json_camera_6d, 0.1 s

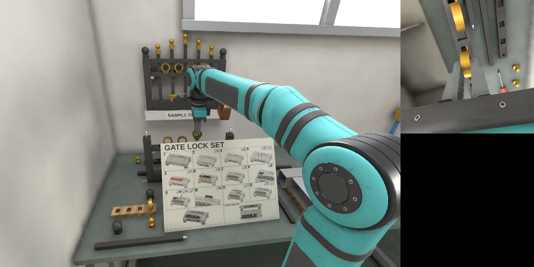R -14 -11 849, -5 83 56, -14 -56 81, 12. Base. Camera 615, 3 -90 -44
{"arm": {"position": [-0.014, -0.011, 0.849], "rotation": [-0.990, 0.037, -0.139, -0.135, -0.564, 0.815], "gripper": 0.012}, "base": [0.000, 0.000, 0.000]}

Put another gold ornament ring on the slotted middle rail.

{"arm": {"position": [-0.014, -0.005, 0.853], "rotation": [-0.990, 0.047, -0.134, -0.137, -0.558, 0.818], "gripper": 0.000}, "base": [0.000, 0.000, 0.000]}
